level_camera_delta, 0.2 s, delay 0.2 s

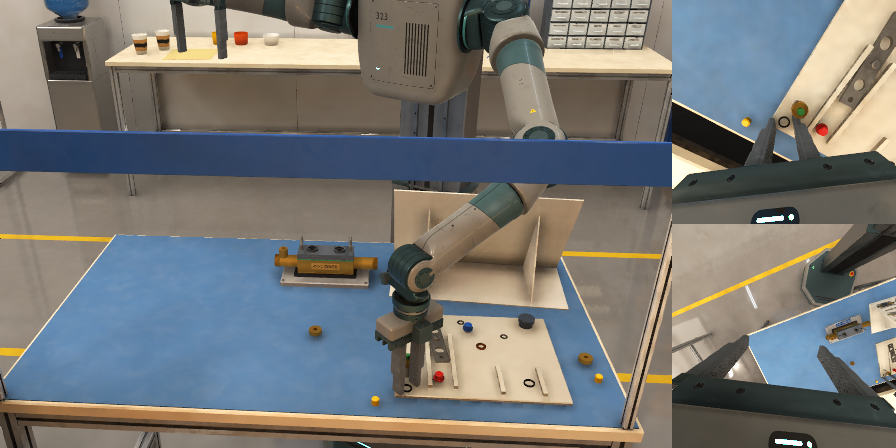R -340 371 1705, 0 100 0, 83 0 -55, 128. L 135 866 1024, 0 100 0, 81 0 58, 31. Base. Camera 889, 0 45 89, 100 0 0

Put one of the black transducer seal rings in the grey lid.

R500500500 L500504500500500500500 B500500500
